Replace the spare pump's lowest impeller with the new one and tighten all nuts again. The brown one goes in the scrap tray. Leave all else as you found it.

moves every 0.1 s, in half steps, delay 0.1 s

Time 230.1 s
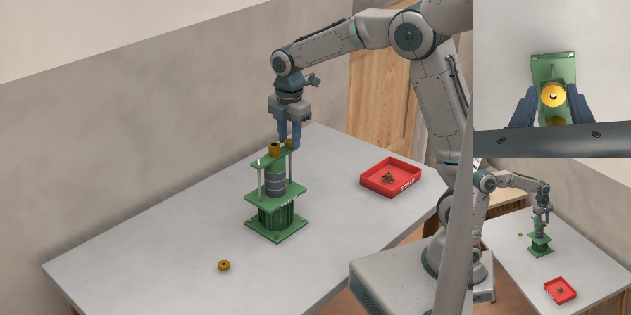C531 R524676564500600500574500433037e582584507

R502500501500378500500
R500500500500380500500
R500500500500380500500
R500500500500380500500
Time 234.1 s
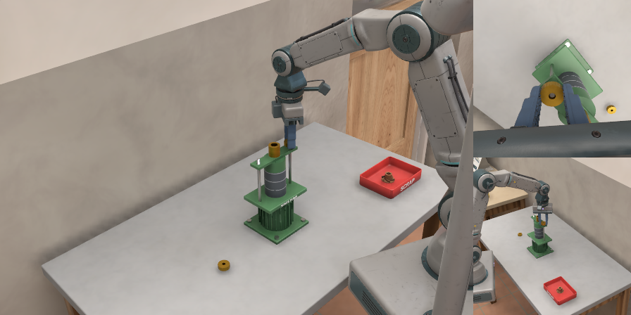C531 R525676564500600500500500400027e581584505

R498502501498574499500
R497502503500532500500
hold
hold
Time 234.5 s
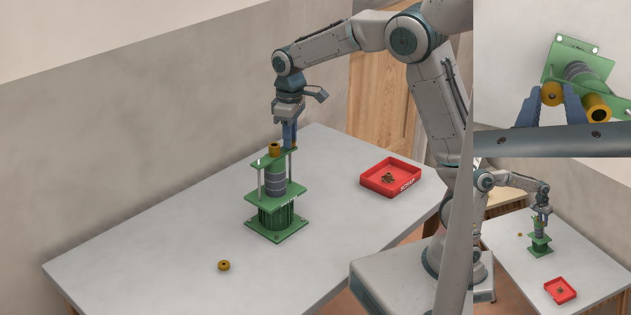C531 R525676563500600500457500410027e579584503

R497502503500500500510
hold
hold
hold
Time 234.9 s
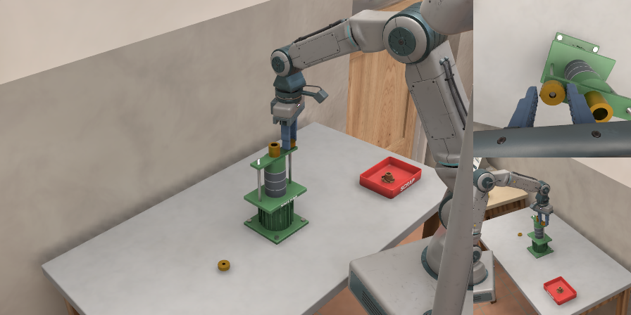C531 R524676564500600500457500410037e579584503

R502498499500492500500
R500500500500452500500
R500500500500408500500
R500500500500384500500
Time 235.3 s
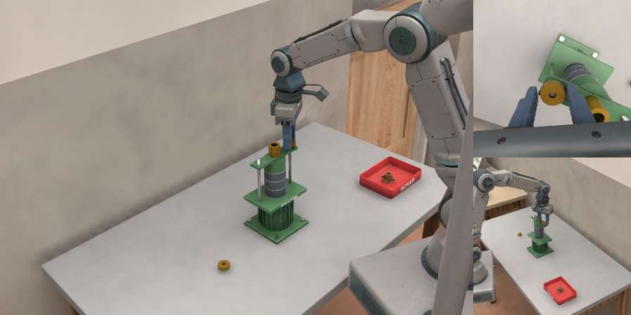C531 R524676564500600500478500402037e579584504

R502498501500380500500
R500500500500380500500
R500500500499380502500
R500500500499380502500
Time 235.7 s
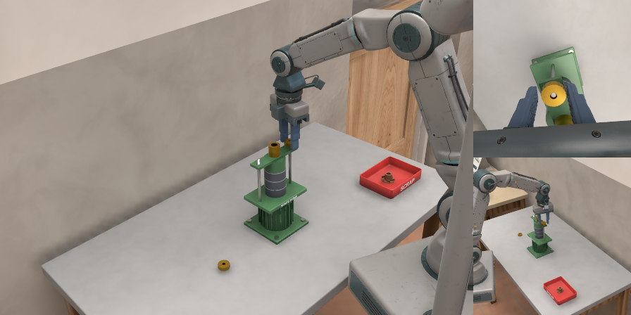C531 R524676564500600500558500419037e581584506

R502498501500378500500
R502500501500378500500
R500500500500380500500
R500500500500380500500
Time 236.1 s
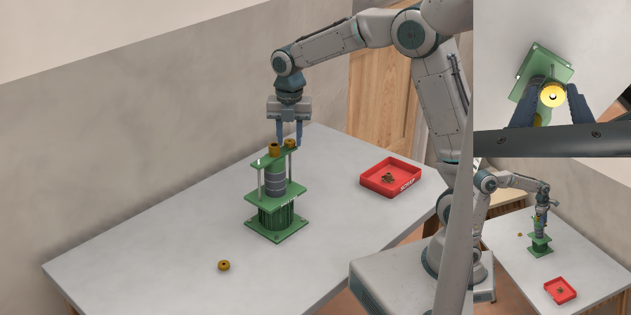C531 R524676564500600500600500491037e584584508

R500500500500380500500
R500500500500378500500
R500500500500378500500
R500500500500380500500
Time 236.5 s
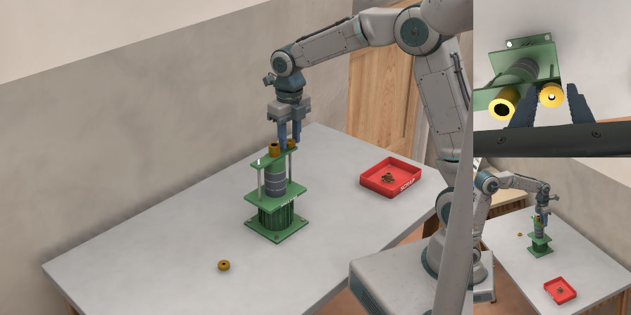C531 R524676564500600500572500570037e586584511

R500500500500380500500
R500500500500380500500
R502500501500378500500
R502500501500378500500
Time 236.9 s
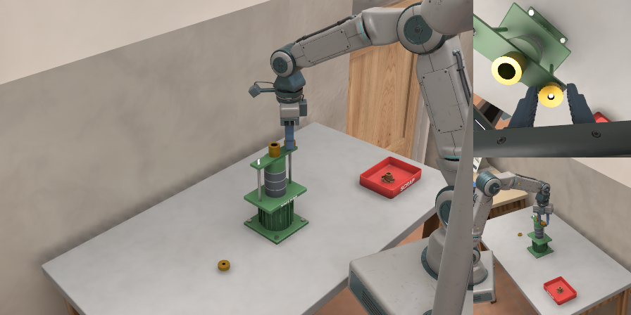C531 R524676564500600500495500600037e588584513

R500498500499380502500
R500498500499380502500
R500500500500388500463
R500500500500426500500
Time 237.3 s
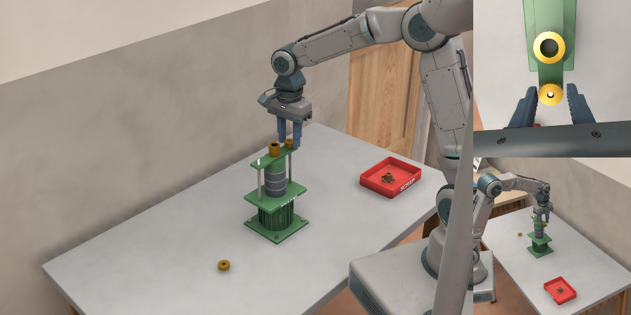C531 R524676564500600500421500562034e591585516

R498500501
hold
R499500502502508501500
R499500502502548501500
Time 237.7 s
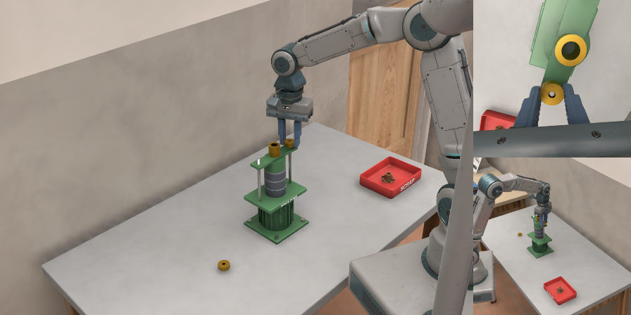C531 R525676564500600499410500543028e592585517

R498500501500594500500
R498500501500620500500
R498502501500626500500
R498502501500626500500
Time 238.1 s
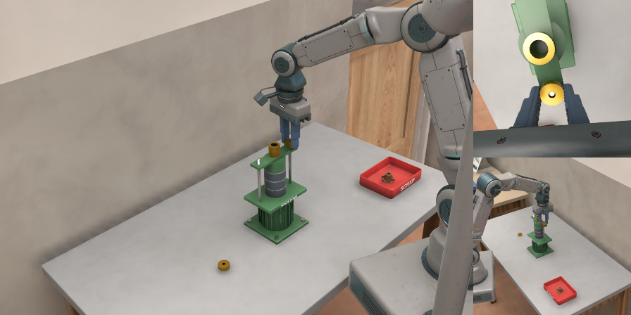C531 R525676564500600500453500588028e590585515

R498502501500626500500
R498502501500626500500
R497502503500626500500
R497502503500626500500
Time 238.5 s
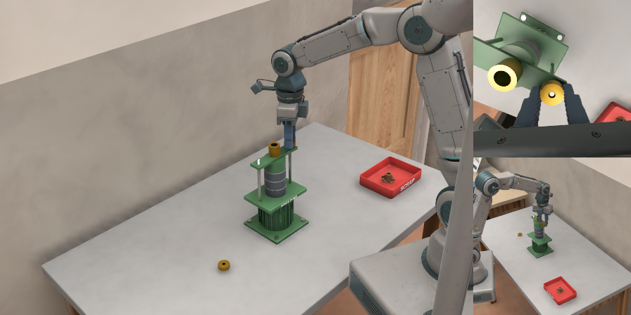C531 R525676563500600500537500593028e588584512

R499502504500626500500
R499502502500624500500
R499502502500624500500
R499502502500626500500
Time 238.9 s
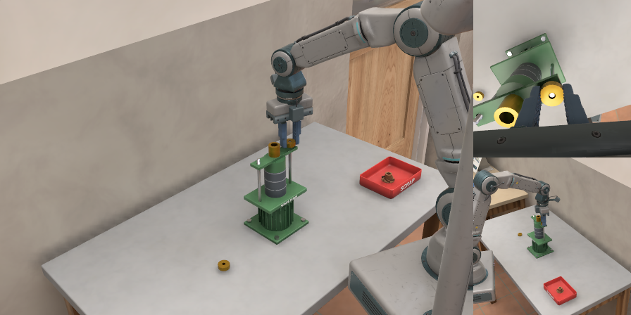C531 R525676564500600500595500531027e585584510

R499502502501626498500
R499502502501624498500
R499502502500624500500
R499502502500626500500
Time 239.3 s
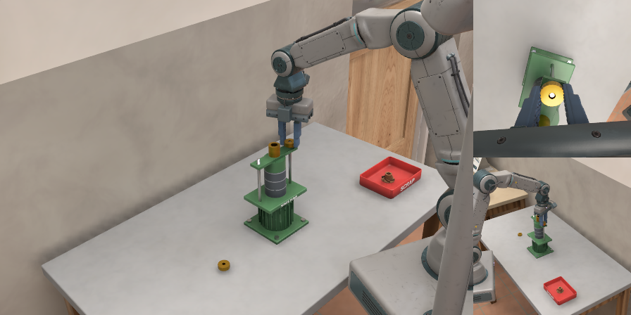C531 R525676564500600500585500448027e583584507

R499502502498626499500
R499502502498626499500
R499502502500616500500
R499502502500576500500
